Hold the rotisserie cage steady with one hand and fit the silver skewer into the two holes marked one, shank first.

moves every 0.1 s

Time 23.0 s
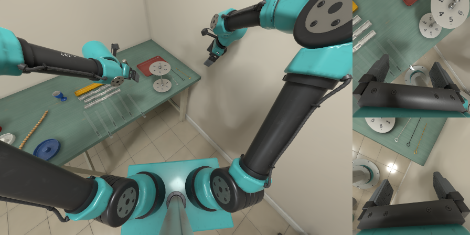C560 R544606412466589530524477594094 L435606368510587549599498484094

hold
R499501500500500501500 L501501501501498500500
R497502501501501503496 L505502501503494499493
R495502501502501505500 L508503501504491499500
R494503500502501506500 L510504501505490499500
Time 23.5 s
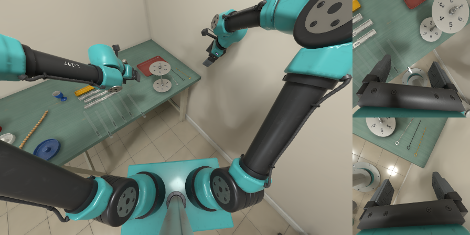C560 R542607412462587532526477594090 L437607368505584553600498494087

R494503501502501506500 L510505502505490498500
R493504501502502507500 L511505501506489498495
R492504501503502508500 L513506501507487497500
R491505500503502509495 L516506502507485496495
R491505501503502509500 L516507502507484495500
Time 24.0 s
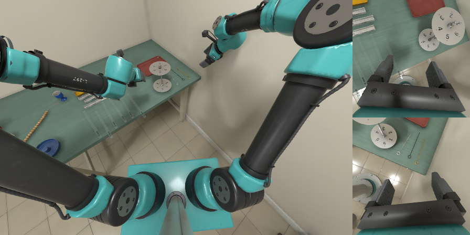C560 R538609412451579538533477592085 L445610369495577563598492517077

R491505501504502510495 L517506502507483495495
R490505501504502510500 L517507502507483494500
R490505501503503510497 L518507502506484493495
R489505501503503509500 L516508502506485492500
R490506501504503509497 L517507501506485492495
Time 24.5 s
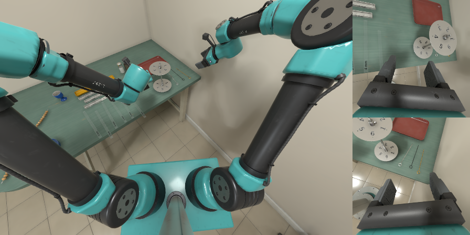C560 R532612413440566545542477588076 L454614370484571569587477544063

R489506501504502509500 L517507501506485491500
R489506501504502509497 L519508501507486490495
R489506501504503509500 L518508502508488489500
R489507501504504509496 L518507502508489489495
R487508502504504509500 L518507502509489488500
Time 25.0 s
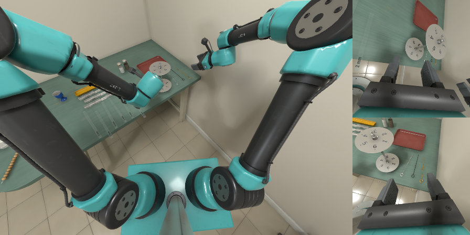C560 R526615413433552554551479584069 L464618371480564574567454558052

R487508502503505509496 L518507502509489488495
R487508501503505509500 L518507502510490488500
R486509501503505508494 L518506502511492488496
R484511502503507507500 L517506502512492488500
R483512501502508507494 L516506502512493489495
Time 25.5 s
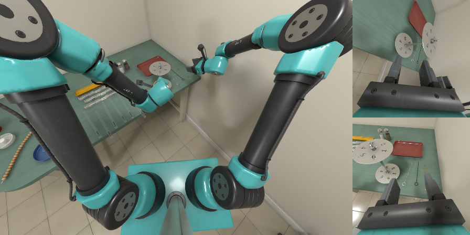C560 R518621414433539564563482576055 L473622372480552583544430555039

R483513502501508507500 L516506502513493489500
R482513502500508505493 L516506502514493489496
R482514502498509503500 L515505501514493490500
R482515501496509503495 L514504501514494491496
R482516502495509502500 L515504502515494491500
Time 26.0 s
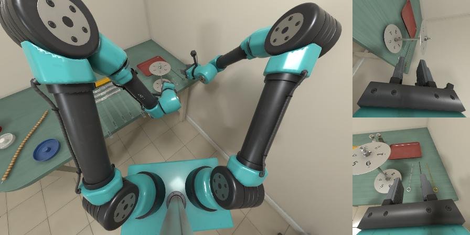C560 R508628415442537573575490565041 L481624373477534591523411538030

R484517503495508501495 L513505503515493492496
R485518504494508501500 L511504504515493492500
R486519506494508500500 L507502506515493492500
R487520508493507500500 L501500510515493493500
R489520510493506500500 L497499512515493494500
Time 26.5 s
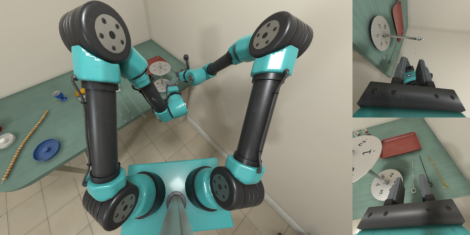C560 R500638419452545575584498554036 L485625377468511594506401513026

R491519510494506499500 L495499512513493495500
R493515508496504499500 L496499510510495496500
R496510505498502500500 L497499507506497498500
R498505503499501500500 L498500503503499499500
R499502501
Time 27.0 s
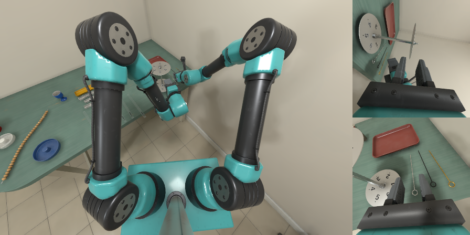C560 R498644422457550575587500550036 L483625381463500593500400500026

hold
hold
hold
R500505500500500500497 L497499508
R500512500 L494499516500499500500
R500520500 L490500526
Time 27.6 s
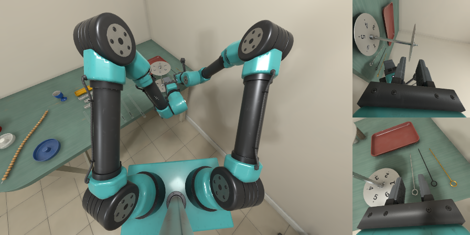C560 R498648422457550575587500550033 L481625385462500592500400500026

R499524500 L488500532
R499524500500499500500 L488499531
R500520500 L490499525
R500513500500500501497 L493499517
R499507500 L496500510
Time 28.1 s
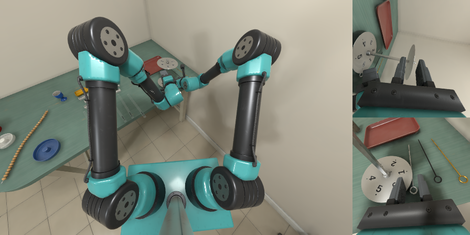C560 R497658422456550575586501550030 L476624399462500592500400500026

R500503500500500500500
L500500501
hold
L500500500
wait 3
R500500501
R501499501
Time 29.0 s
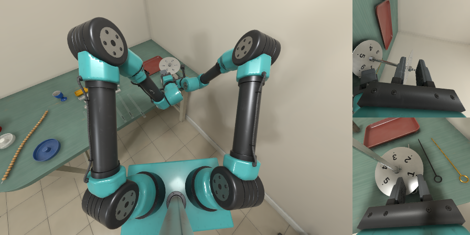C560 R497658422456550575586501551030 L476624399462500592500400500026

hold
R501498500
R502498500
R503498500
R505497501
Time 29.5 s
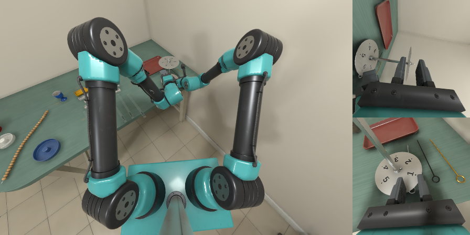C560 R499657422456550575586500551030 L476624399462500592500400500026

R509494502
R513492503
R519491506
R522492508
R521494507
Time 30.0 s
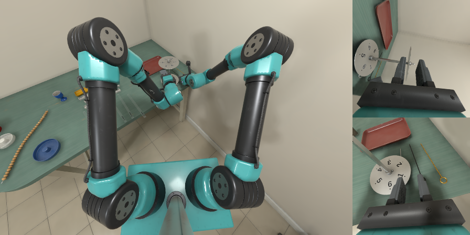C560 R507653425456550575586500551030 L476624399462500592500400500026

R517496505
R512497503
R506499501
hold
hold
hold
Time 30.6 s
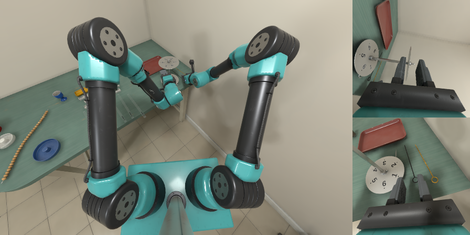C560 R512652426456550575586500551030 L476624399462500592500400500026

L507500505501502500500
L515500512501505500500
L524500519500508499500
L527500525500511499500
L518500528500511500500
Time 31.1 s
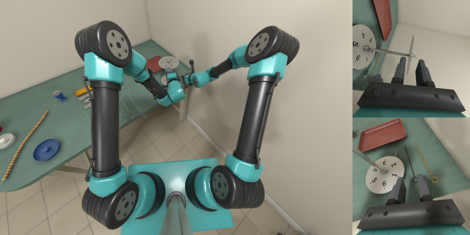C560 R512652426456550575586500551030 L485624407472500596499400499026

L505501528500509500500
L500500520500506500500
L499500511500504500500
L499500504
hold
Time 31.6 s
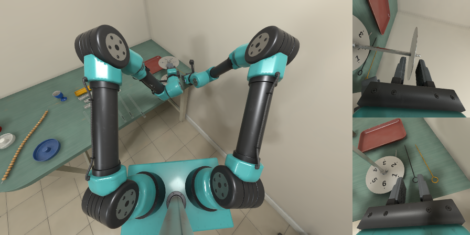C560 R512652426456550575586500551030 L486624416482499598500400499026

hold
hold
L500500501500500500474
hold
L500501500
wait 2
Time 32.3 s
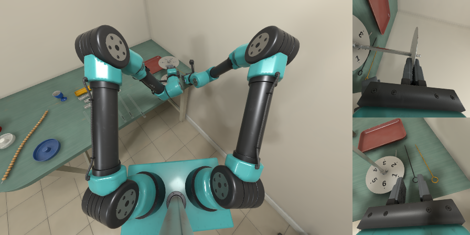C560 R512652426456550575586500551030 L486624416482499598500400499001

hold
hold
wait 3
L496496496500499500500
R499500499 L490493491500497500500
R490499495 L482492485500495500500
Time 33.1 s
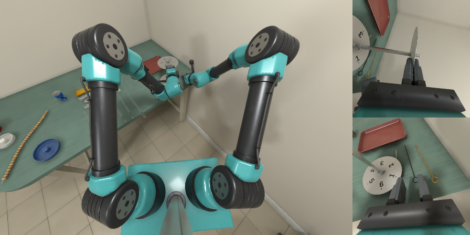C560 R512652426456550575586500551030 L484623414480500598500400500001

R480499492 L477494481500493500500
R472501490 L477497481501493500500
R470503491 L481501484501494500500
R476504495500499499500 L486503489501496500500
R486505500 L492502494501497500500
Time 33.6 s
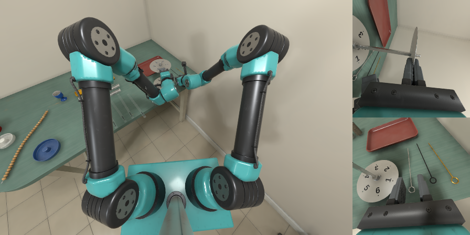C560 R499653422456550574586500551030 L474623405470500595500400500001

L498501498
L500500499
hold
R500500500
hold
L500500500
L500502500
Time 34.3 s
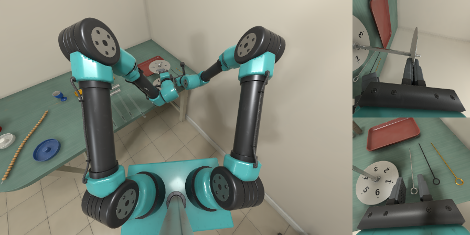C560 R497654422456550574586500551030 L473623405468500595500400500001

L500502500
L500502500
L500502500502500500500
L500499500501500500500
hold
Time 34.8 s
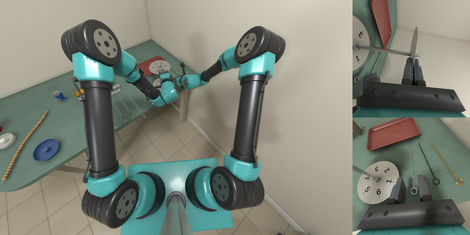C560 R497654422456550574586500551030 L473624405468500595500400499001

hold
hold
hold
hold
R500507500
R500512499
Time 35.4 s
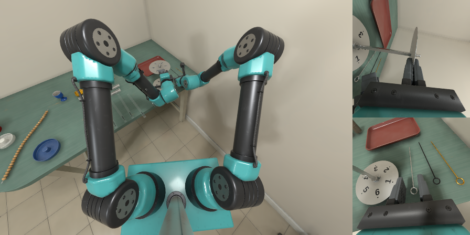C560 R497656422456550574586500551030 L473624405468500595499400500001

R500512499
R500508500
R500504500
R500501500500501501500
hold
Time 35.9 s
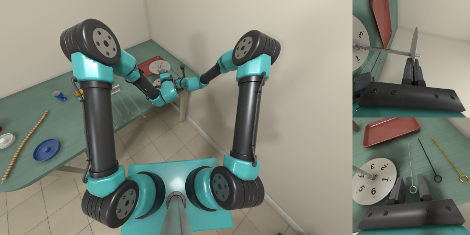C560 R497659422456550575586500551030 L473624405468500595499400500001

R500500500500500500500
hold
R500501500
R500503500
R500504500
R500505500
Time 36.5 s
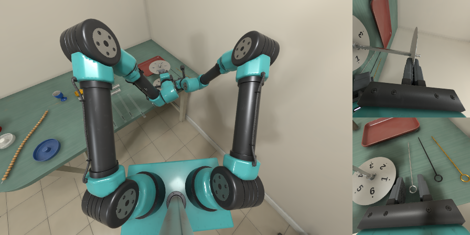C560 R497660422456550575586500551030 L473624405468500595499400500001

R500505500
R500505500
R500504500
R500500500
hold
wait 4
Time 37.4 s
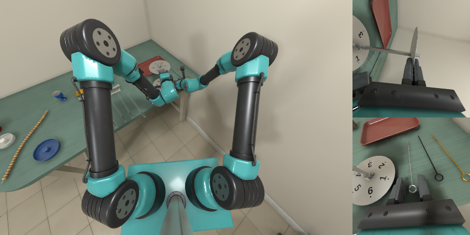C560 R497661422456550575586500551030 L473624405468500595499400500001

R500500500500500500470
hold
hold
hold
hold
hold
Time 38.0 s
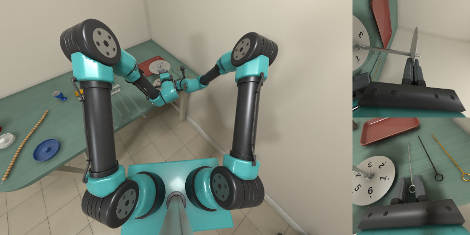C560 R497661422456550575586500551018 L473624405468500595499400500001

R500492500
R500483500
R499474500
R499466500501499499500
R499456499504496497500
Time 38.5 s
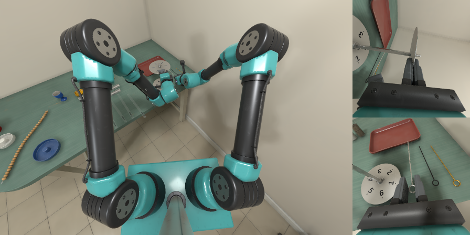C560 R497648422456550575586498552018 L473624405468500595499400500001

R500449499506493496500
R499446498509491495500
R498450498511489494500
R498456498512487493500
R498461498512487492500
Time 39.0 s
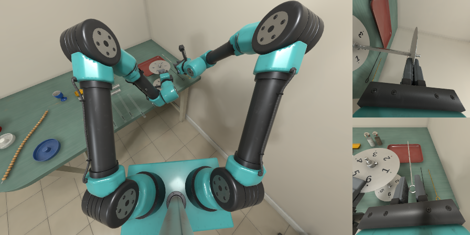C560 R496622420446541574572478565018 L473624405468500595499400500001

R499464498512488492500
R498464498512487493500
R498464498511487493500
R498467498511489493500
R499479499507493495500
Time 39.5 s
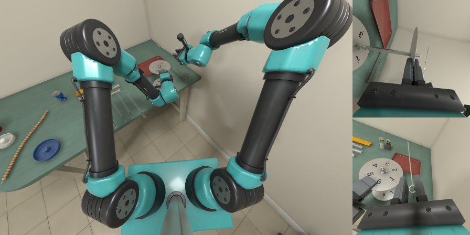C560 R496603419435533569553455572018 L473624405468500595499400500001

hold
hold
hold
R500493499503497499500
R500485499506494498500
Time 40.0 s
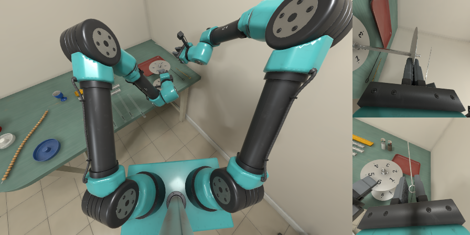C560 R496601419433532567549451572018 L473624405468500595499400500001

R499477498508492496500
R498472498510489494500
R498468498512488492500
R498470498512488492500
R497471497512488493500
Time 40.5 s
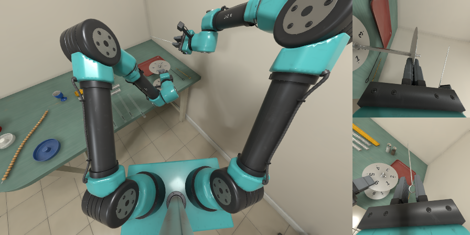C560 R495586418424528558527432568018 L473624405468500595499400500001

R497473497512487493500
R497476498512488493500
R498477499512488493500
R498480498512488493500
R498483497512487493500
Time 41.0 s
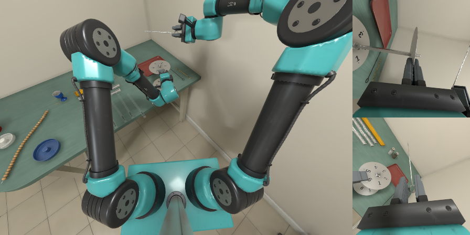C560 R494573416415527546502416554018 L473624405468500595499400500001

R497488498512488493500
R497492498512488493500
R497496498512488493500
R498498499512487493500
R497501499512487492500
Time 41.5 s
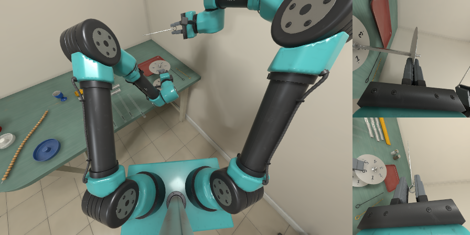C560 R492570415410530532480407532018 L473624405468500595499400500001

R498501499511488492500
R498501499511488493500
R498502499512488493500
R498502499512488493500
R498502499512488493500
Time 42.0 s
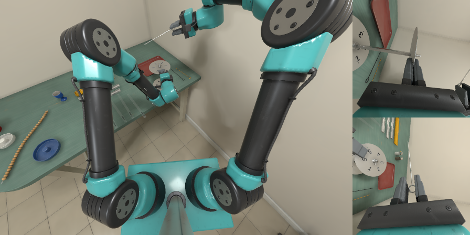C560 R491571415409537519463407504018 L473624405468500595499400500001

R498502500512488493500
R498502499512487492500
R498502500511488492500
R498502500511488493500
R498502500512488493500
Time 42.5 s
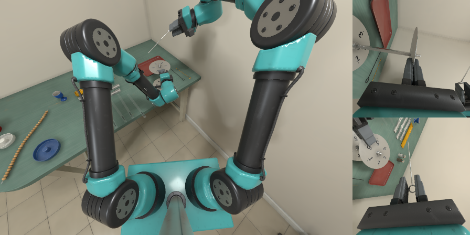C560 R490573415412547507453416474018 L473624405468500595499400500001

R498501500512488493500
R498501500512488493500
R498502501512488493500
R498502501512488492500
R498501501512487492500
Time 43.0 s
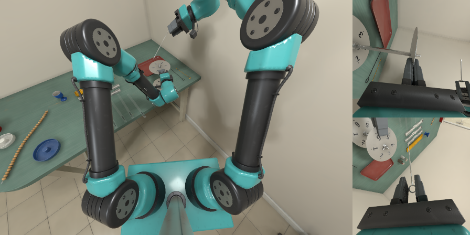C560 R489573415419558500451432446018 L473624405468500595499400500001

R498500501512488493500
R498501502511488493500
R499501502511488493500
R498502502512488493500
R498500501512488493500
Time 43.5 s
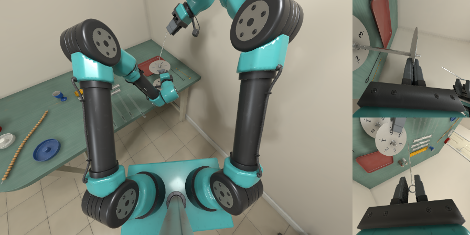C560 R488574416428569496459453422018 L473624405468500595499400500001

R498500502512488492500
R499501502512488492500
R498502502512488493500
R499503502512488493500
R499504502512488492500
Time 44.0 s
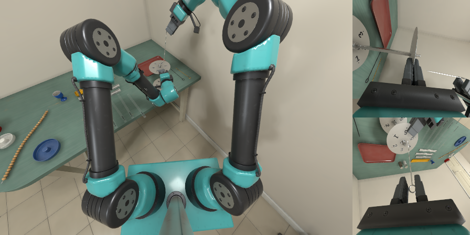C560 R488575417439579498474477406018 L473624405468500595499400500001

R499505502512488492500
R498506502511488493500
R498507502510489494500
R498508502509491495500
R499507501506494496500
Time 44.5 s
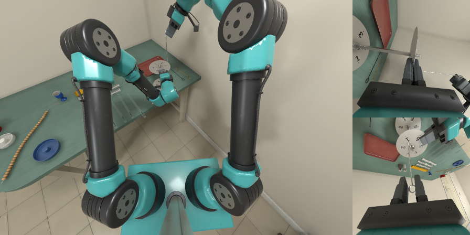C560 R487578418449586502492498400018 L473624405468500595499400500001

R500504500503497498500
R500502500
R500500500
hold
hold
R500506501
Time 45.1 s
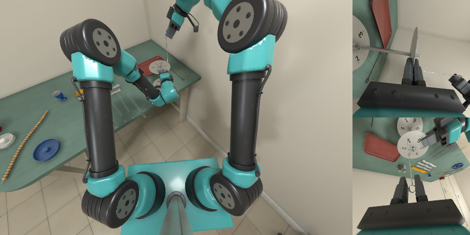C560 R487579418449586503493500400018 L473624405468500595499400500001

R500511501
R500510501
R500504500
hold
R500500500
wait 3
R500501500
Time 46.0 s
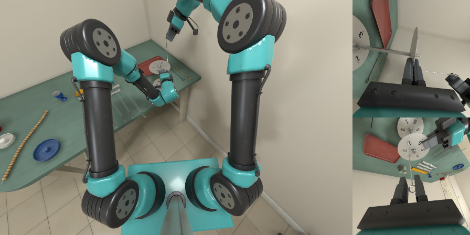C560 R487583419449586503493499400018 L473624405468500595499400500001

R499503500
R500504500
R500505500
R500505500
R500505500
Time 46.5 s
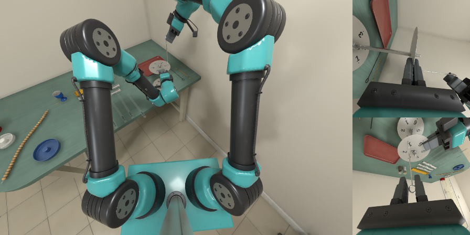C560 R487585419449586503494499400018 L473624405468500595499400500001

R500505500
R500504500
hold
hold
hold
R500512500501499499500
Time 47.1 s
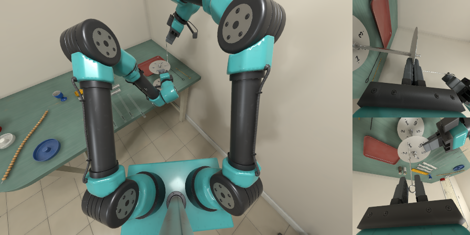C560 R487586419449586503493499400018 L473624405468500595499400500001

R500525499
R500531499501500500500
R501529499
R500529500
R500530500
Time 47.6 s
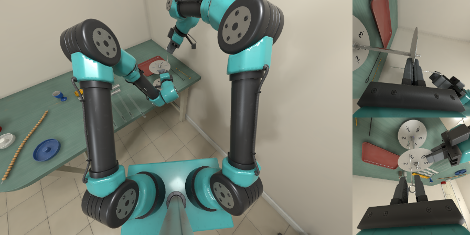C560 R487601418450586504494501400018 L473624405468500595499400500001

R500530499
R500528499
R500518500501500499500
R500507500
R500500500
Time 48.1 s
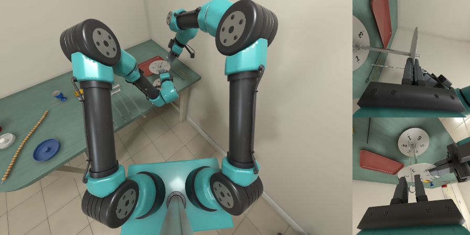C560 R487613418450587504494502400018 L473624405468500595499400500001

R500500500
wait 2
R501509500499500501500
R501518500
R500516500500500501500
R500507499
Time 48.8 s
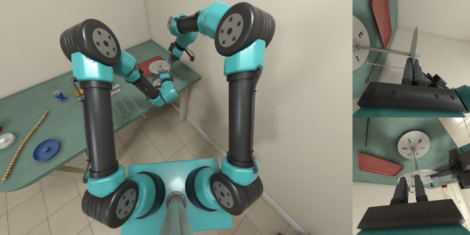C560 R487618418449586504494501400018 L473624405468500595499400500001

hold
R500500500
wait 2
R500501500
R500503500500500499500
R500503500
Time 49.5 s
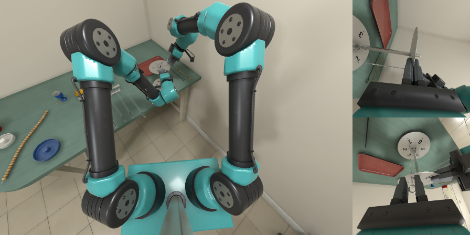C560 R487619418450586504494501400018 L473624405468500595499400500001

R500502500
R500501500
hold
hold
R500501500
R500503500
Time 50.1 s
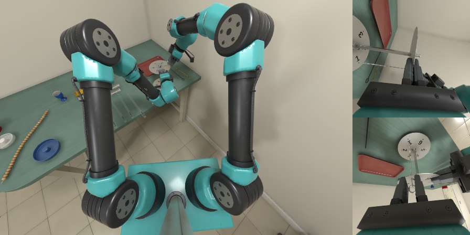C560 R487620418450587504494501400018 L473624405468500595499400500001

R500504500
R500505500
R500506500
R500506500
R500505500
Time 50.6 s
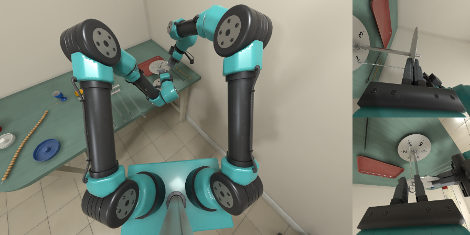C560 R487622418450586504494501400018 L473624405468500595500400500001

R500500500
hold
hold
hold
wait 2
R500498500
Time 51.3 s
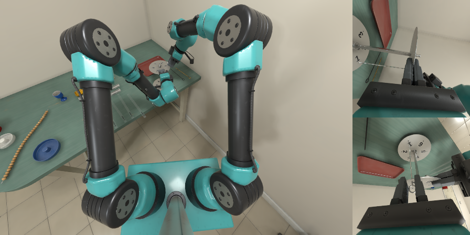C560 R487622418450586504494501400018 L473624405468500595500400500001

R500495500
R500494500
R500495500
R500499500501500499500
R500501500
